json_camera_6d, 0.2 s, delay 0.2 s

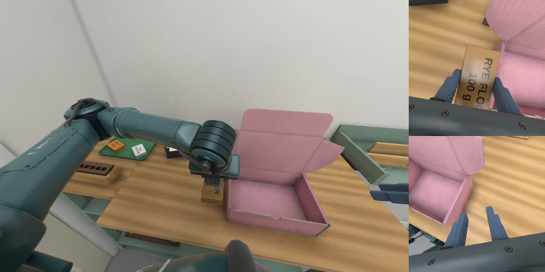R 420 131 324, -26 30 92, 91 -25 34, 33. L 30 115 407, 7 49 87, 99 9 -13, 55. Base. Camera 474, 0 -80 -60
{"right": {"position": [0.420, 0.131, 0.324], "rotation": [-0.330, -0.921, 0.207, 0.908, -0.249, 0.337], "gripper": 0.033}, "left": {"position": [0.030, 0.115, 0.407], "rotation": [0.145, -0.865, 0.480, 0.987, 0.094, -0.129], "gripper": 0.055}, "base": [0.000, 0.000, 0.000]}

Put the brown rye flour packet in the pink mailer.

{"right": {"position": [0.420, 0.132, 0.324], "rotation": [-0.329, -0.921, 0.206, 0.908, -0.249, 0.338], "gripper": 0.033}, "left": {"position": [0.127, 0.113, 0.421], "rotation": [0.145, -0.864, 0.482, 0.987, 0.091, -0.133], "gripper": 0.053}, "base": [0.000, 0.000, 0.000]}
